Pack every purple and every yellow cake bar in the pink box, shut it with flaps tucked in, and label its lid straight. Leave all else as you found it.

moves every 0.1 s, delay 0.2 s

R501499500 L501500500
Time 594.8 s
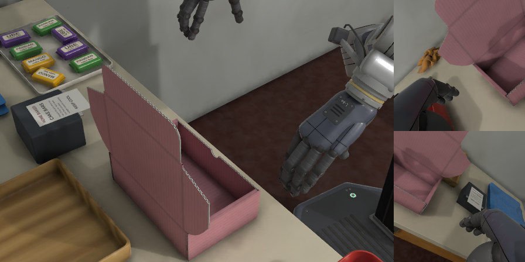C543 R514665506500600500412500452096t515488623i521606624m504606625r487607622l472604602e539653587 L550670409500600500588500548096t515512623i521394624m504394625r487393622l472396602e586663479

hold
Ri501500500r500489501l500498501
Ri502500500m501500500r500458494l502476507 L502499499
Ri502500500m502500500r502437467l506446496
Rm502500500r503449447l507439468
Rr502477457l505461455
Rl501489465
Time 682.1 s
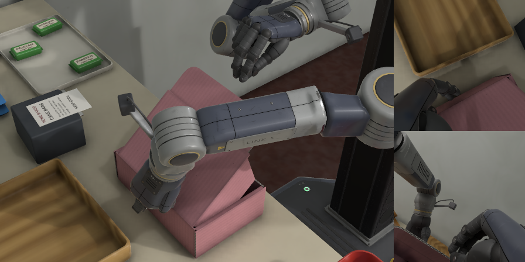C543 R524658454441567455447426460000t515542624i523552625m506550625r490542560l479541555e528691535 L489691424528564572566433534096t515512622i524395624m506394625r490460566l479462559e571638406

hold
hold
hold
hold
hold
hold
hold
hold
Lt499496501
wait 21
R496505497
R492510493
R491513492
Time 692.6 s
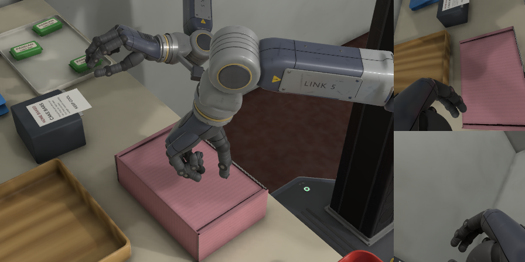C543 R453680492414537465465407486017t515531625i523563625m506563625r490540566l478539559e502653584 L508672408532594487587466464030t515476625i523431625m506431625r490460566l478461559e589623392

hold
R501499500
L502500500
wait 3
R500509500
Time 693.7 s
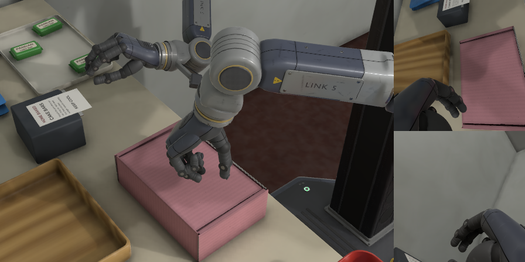C543 R451690491414537466465407487017t515531625i523563625m506563625r490540566l478539559e502657581 L508672408532594488587466465030t515476625i523431625m506431625r490460566l478461559e590623392

R486515494 L501499500
R486506495
R489503496
R494500497
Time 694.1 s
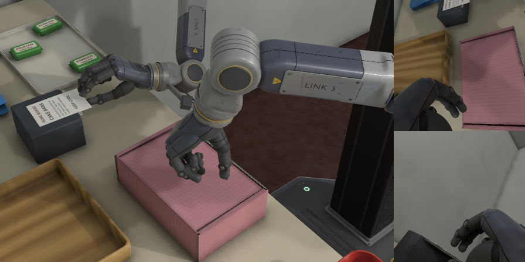C543 R445697489414537466465407487017t515531625i523563625m506563625r490540566l478539559e501661576 L508672408532594488587466465030t515476625i523431625m506431625r490460566l478461559e590623392

hold
hold
Rt500505500i500496500m500496500
Rt500506500i500495500
Rt500506500i500495500m500495500
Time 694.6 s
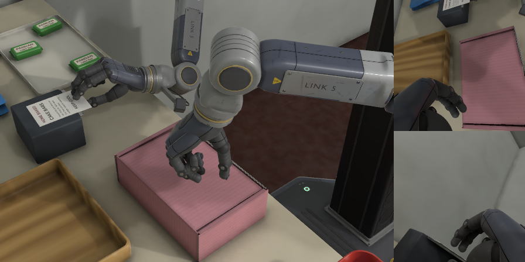C543 R444697488414537466465407487017t515531625i524563625m506563625r490540566l478539559e501661575 L508672408532594488587466465030t515476625i523431625m506431625r490460566l478461559e590623392

Rt500506500i500495500m500495500
Rt500505500i500495500m500495500
Rt500506500i500495500m500495500
Ri500494500m500495500
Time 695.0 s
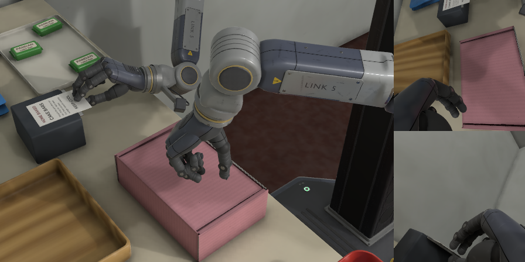C543 R444697488414537466465407487003t515538625i524557626m506557625r490540566l478539559e501661575 L508672408532594488587466465030t515476625i523431625m506431625r490460566l478461559e590623392

Rt500505498i500498499m500499499
Rt501511496i499496498m499497498r500500498l501500499
Rt501516493i498494496m499495496r500500497l501500497
Ri498492496m499493496
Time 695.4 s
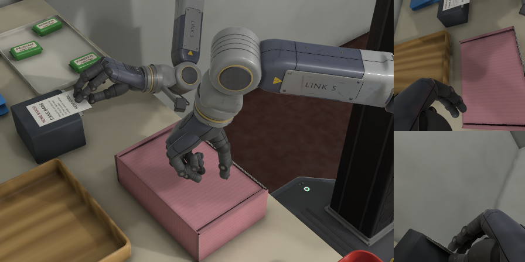C543 R444697488414537466465407487000t515540625i524554626m507555626r490540566l478539559e501661575 L508672408532594488587466465030t515476625i523431625m506431625r490460566l478461559e590623392

R501499500t501513495r500500497l501500497
R502492501r500500497l501501497
R503484502
R505474503r500500497l500500498
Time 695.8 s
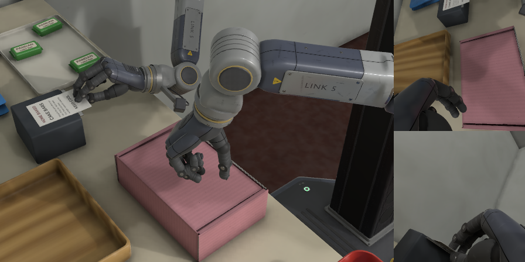C543 R443696488414537466465407487000t515543624i524554625m506555625r490540561l479539555e501660575 L508672408532594488587466465030t515476625i523431625m506431625r490460566l478461559e590623392

R507465503500499502500l500500498e496482511
R512459500500498503500r500501497l500500498e495480510
R519459494499497504500e495484507
R529470483499496504500e496497495
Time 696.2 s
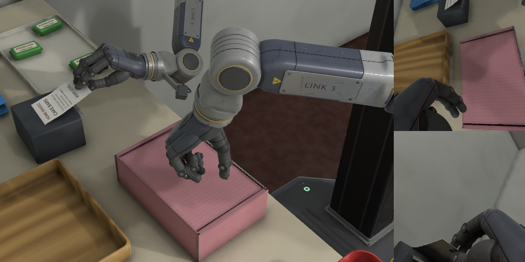C543 R446684489413536465467407486000t515543624i524554625m506555625r490540559l479540553e499653580 L508672408532594488587466465030t515476625i523431625m506431625r490460566l478461559e590623392

R537484473500497504500t502512496r500501499l500501499e496511482
R541494467500497504500e496520472
R542498466499497503500e498523468
R542499466499497503500m500493497r499501499l500501499e500523465
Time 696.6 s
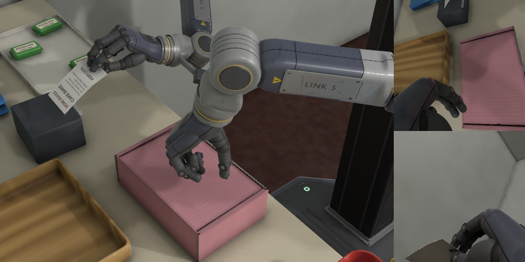C543 R459674480413532461472405485000t515543624i524554625m506555625r490541557l479540552e498656574 L508672408532594488587466465030t515476625i523431625m506431625r490460566l478461559e590623392

R542500467500497503500e502522463
R542502467500497503500e505522462
R541503466499498503500e509523460
R541505466e513523458
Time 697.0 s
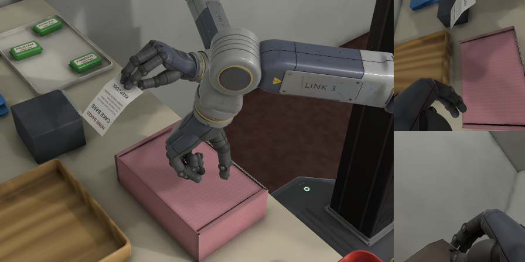C543 R476673464414528457477404484000t515543624i524554625m506554625r490542556l478541551e498666559 L508672408532594488587466465030t515476625i523431625m506431625r490460566l478461559e590623392

R541507467500499501500
R541508467
R539508469
R532507475
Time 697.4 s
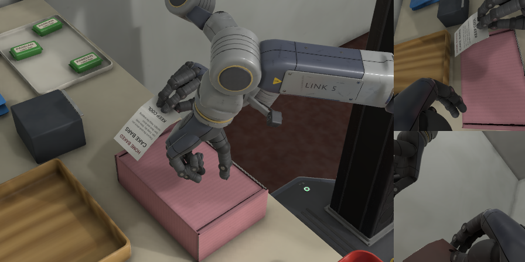C543 R496677447414526456479403484000t515543624i524554625m506554625r490542556l478542551e506676540 L508672408532594488587466465030t515476625i523431625m506431625r490460566l478461559e590623392

R523505483
R512502492
hold
R500500501
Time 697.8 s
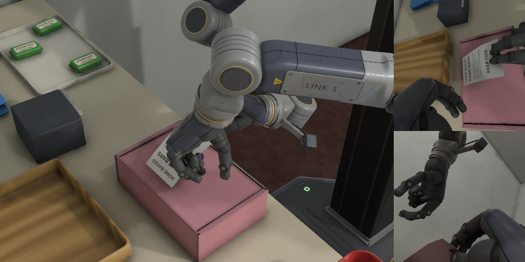C543 R506679438414525456479403484000t515543624i524554625m506554625r490542556l478542551e512680530 L508672407532594488587466465030t515476625i523431625m506431625r490460566l478461559e590623392

hold
Li500499500
Lt515494500i501489501m500495502r500500501
Lt540476492i503464497m500477504r499500517l500501506
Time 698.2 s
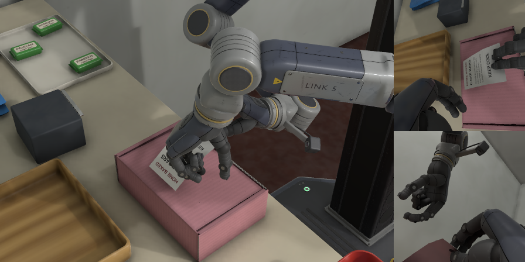C543 R506679438414525456480403484000t515543624i524554625m506554625r490542556l478542551e512680530 L508672408532594488587466465030t515476625i523431625m506431625r490460566l478461559e590623392

Lt550456477i503446486m500443496r496473548l497493530
Lt536442461i502442473m498429480r493421546l487458544
Lt502441455i500464478m498449479r493402515l478425523
Lt487461470i500485488r496424484l484430499
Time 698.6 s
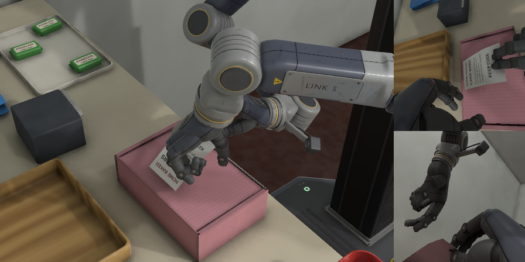C543 R506679438414525456480403484000t515543624i524554625m506554625r490542556l478542551e512680530 L508672408532594488587466465044t569435604i527376614m506376623r487433616l476453591e590623392

Lt489482486i500493493m499490491l494459484
Lt494495497m500493492r500489490l500487490
L501500501t497499501m500495494r500496496l501494494
R500503500501500498500 L504505503501500503500t497499500l501496496
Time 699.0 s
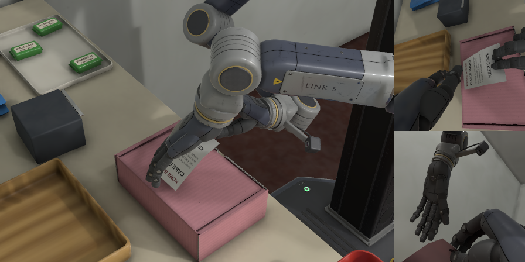C543 R506679438414525456480403484000t515543624i524554625m506554625r490542556l478542551e512680530 L508672408532594488587466465029t558397574i527357598m504349605r483357600l459382590e590623392

R499508499502501495500 L507512505502500505500r500499499l501496497e515509494
R501511500504501494500e502502499 L510518506502501507500l500498499
R503512502505500493500 L511522507503501508500
R504512504505500493500 L511524508504501509500
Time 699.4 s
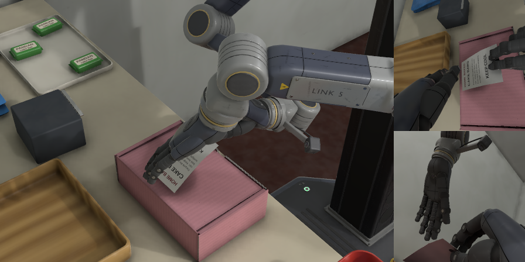C543 R506683438415532457474405481000t515543624i524554625m506554625r490542556l478542551e513682530 L510677409525596490589473463029t555396574i527357597m504347602r482355597l460377585e596626390

R504514504506500493500t503511495i498492497m499492496r500501500 L512524509504502509500l500499498
R503511503505500494500 L510519508503501508500
R503509503504500495500 L507514506502501506500l500500499
L504508504501501504500l500501501
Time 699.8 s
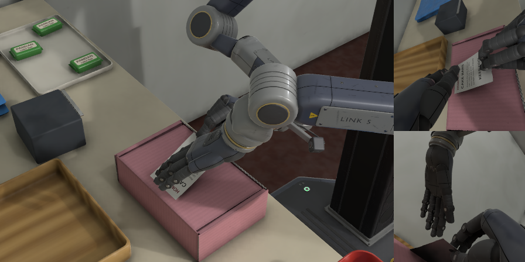C543 R507688439419543460465410475000t515543624i524554625m506554625r490543556l478542551e515683532 L514686412514599494591485460029t555396574i527357597m504347602r482355597l460377585e607637388

hold
hold
hold
hold
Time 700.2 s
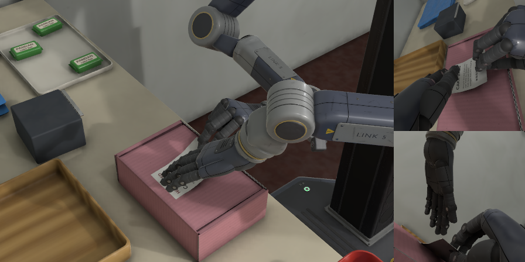C543 R508690439421546461462412472000t515542624i524553625m506553625r490543556l478542551e515683532 L515689413509600496591490460029t555396574i527357597m504347602r482355597l460377585e609640388

hold
L500499501
hold
hold
L500503501500504500500
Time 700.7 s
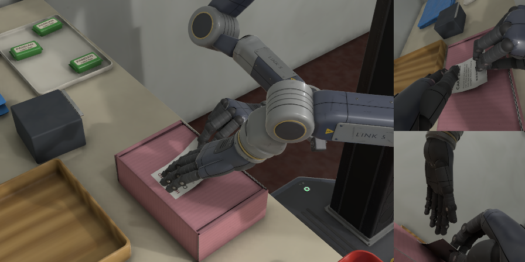C543 R508690439420546461462412472000t515542624i524553625m506553625r490543556l478542551e515683532 L515689413509600496591490460029t555396574i527357597m504347602r482355597l460377585e609640388

L499508501501508501500
R500500501 L497513500501513502500
L497515500501515502500
L498514500501512501500
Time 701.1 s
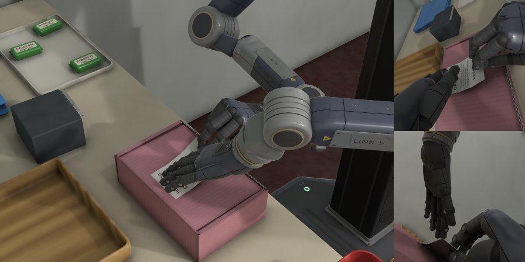C543 R508690439420546461462412472000t515542624i524553625m506553625r490543556l478542551e515683532 L514692413507600496586492449029t555396574i527357597m504347602r482355597l460377585e608643389

L499512500500507501500
L500511501
L500511501500501500500e498504502
L500507501m500500501e498501501
